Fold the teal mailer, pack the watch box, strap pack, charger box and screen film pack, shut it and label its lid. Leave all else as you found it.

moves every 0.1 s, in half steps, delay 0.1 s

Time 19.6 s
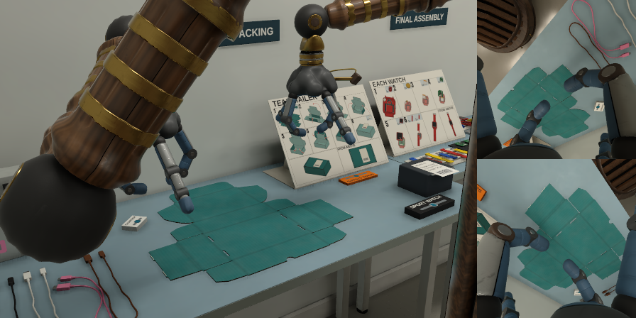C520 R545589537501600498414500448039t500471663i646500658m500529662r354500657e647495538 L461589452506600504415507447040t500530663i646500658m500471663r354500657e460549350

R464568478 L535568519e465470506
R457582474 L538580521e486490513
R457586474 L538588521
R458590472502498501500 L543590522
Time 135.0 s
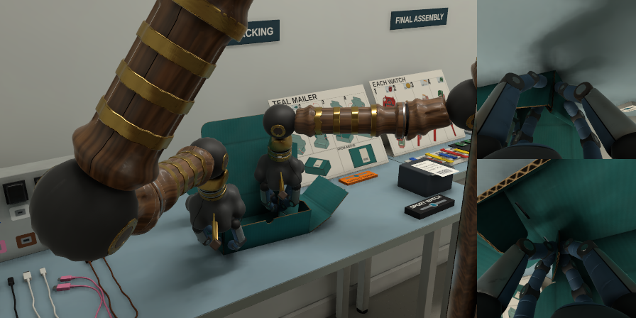C520 R524638535501594535429476566001t500491677i510504678m499511678r489499676e624560486 L487637490502588547434537435036t500510679i531496681m499455685r463496677e463553358

L508502511t500510499i504513498
Lt500507498i492508498m501501497
Lt500500498i490498499m501508501
Lt500495500i491494500m501511500
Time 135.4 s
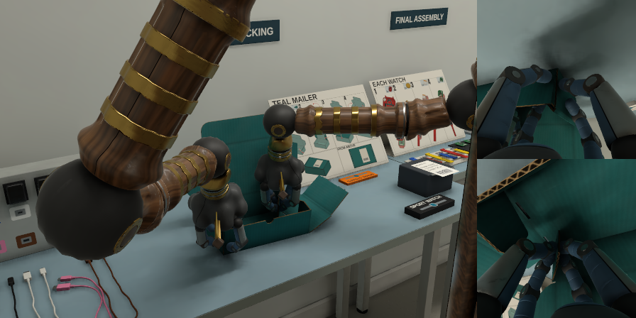C520 R524638535501594535429476566001t500491677i510504678m499511678r489499676e624560486 L488637492502588548434537435042t500520678i530508679m499458683r463499677e464554358

Lt500493501i492487500m501510500
Lt500489499i492486500m501508498r502497499
Lt500487498i491486499r503497499
Lt500487497i488487497m500509497r503499499
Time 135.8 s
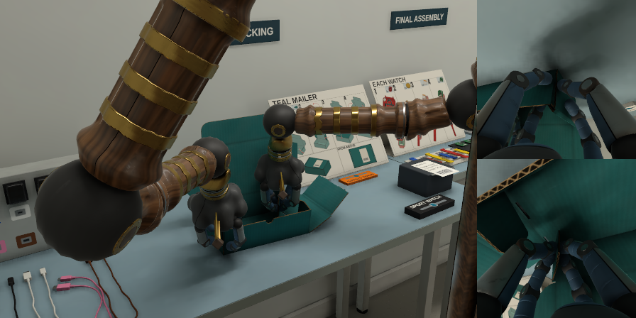C520 R524638535501594535429476566001t500491677i510504678m499511678r489499676e624560486 L487637491502588548434537435035t500514680i528504682m499460686r462497677e464554358

Lt500486496i484487494m501510497r501500500
hold
hold
Lt500510500i494500496
hold
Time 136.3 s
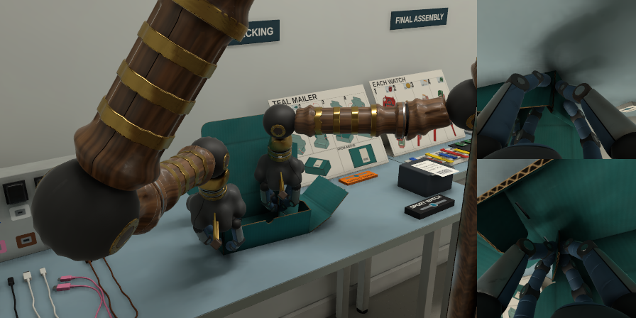C520 R524638535501594535429476566001t500491677i510504678m499511678r489499676e624560486 L487637490502588547433536435033t500510681i528500682m499457686r464496677e464553358

hold
R501512489t500516489i473497481m500473481r523501484 Lt500505497i490493495m501508498r500498500
R502508492t500506496i489499494m500489494r509500495 Lt500497497i485488493m501505499
R501502494t500499500i501500500m499500500r499500500 Lt500494498i482487491r501496500
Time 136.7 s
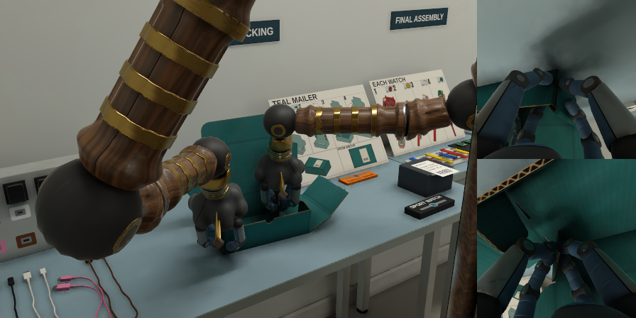C520 R524638535501594535429476566001t500491677i510504678m500511678r489499676e624560486 L488637491502588547434537435039t500520681i527506681m499462685r463499677e464554358

R501492494t500499500m500501500r499500500
R501476494495500502500t500499499i501500499m500501499r499500499 Lt500492500i497495499
R502458492493500508500t500499499i501499499m501501499r500500499 Lt500490499i496495499m503507498r502500500
R503444490491500511500t500495499i505499499m501504499r496500499 Lt500488498i494495498r501500500
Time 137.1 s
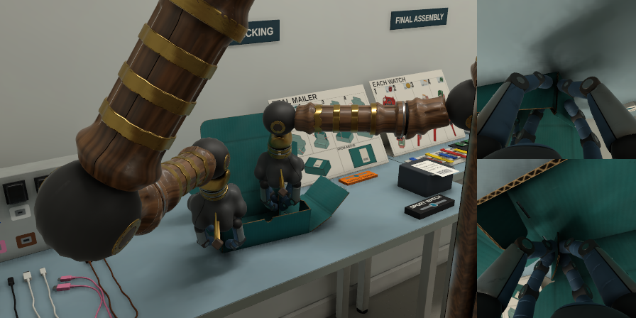C520 R524635534500595532429477566008t500488678i513504679m499515679r486499677e626561485 L487638492502588548434537435036t500515680i525500680m498459686r463496678e464554358

R504438489489500512500t500491501i508498500m501508500r491501501e522498501 Lt500487496i491496497
R498444487489492512500i508498501r491501502e518494508 Lt500489494i489499495m502508498r501499499
R488456484490482510500i505498501m501504501r495501503 Lt500492492i488502494
R473464478490464506500i503498501r499501502
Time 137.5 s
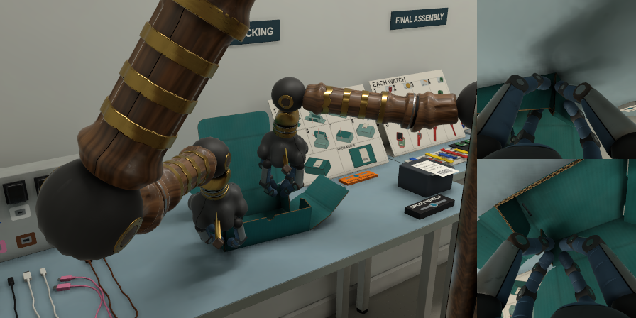C520 R524624532491596526429476566021t500480678i519502678m500521678r479499677e630560485 L488637492502588548434537435033t500509680i524496680m498457686r463496678e464554358

R461468476491450504500
R448474474490450506500
R441482470491458509500e478474540
R435492469490472515500e473484524
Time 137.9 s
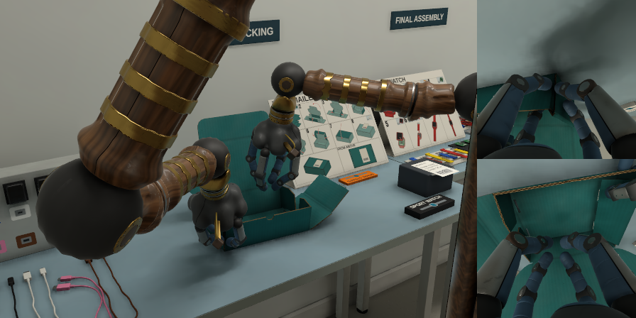C520 R513617526480597513411477540024t500478678i522500679m500522679r478500679e628555494 L488638492502588548434537435033t500509677i522498679m498456686r464495677e464554358

R427502466487486520500e469496506
R421508465486494522500e465502497
R420512467486498522500e462502495
R430514470488498521500e467500493
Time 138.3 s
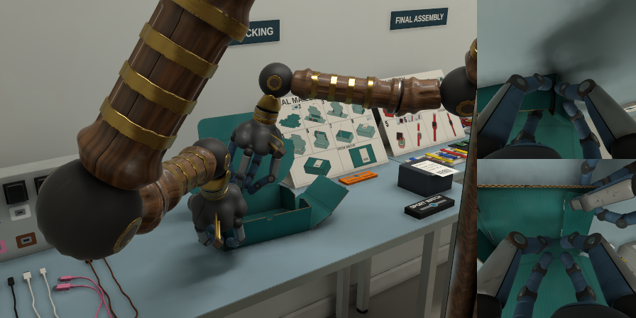C520 R499617519468595502411469533024t500478678i522500679m500522679r478500679e623555495 L487638492502588548434537435033t500509677i522498679m498456686r464495677e464554358

R443514475493498517500
R459514479496500511500
R469514483497500510500
R484508491
